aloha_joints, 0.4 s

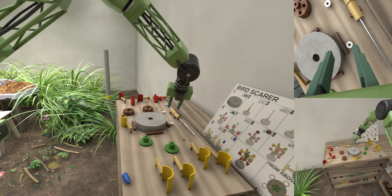R joints -2 48 85 35 52 -91, 971 149 126, -1 45 -89, 94 -30 -16, 37. Torso joints 591. Base. Camera 679 -520 413, 21 93 -32, 98 -21 3
[-0.044, 0.837, 1.478, 0.610, 0.909, -1.581, 0.36, 0.591, 0.000, 0.000, 0.000]

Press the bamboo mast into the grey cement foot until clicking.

[-0.110, 0.965, 1.318, 0.748, 0.934, -1.870, 0.36, 0.591, 0.000, 0.000, 0.000]
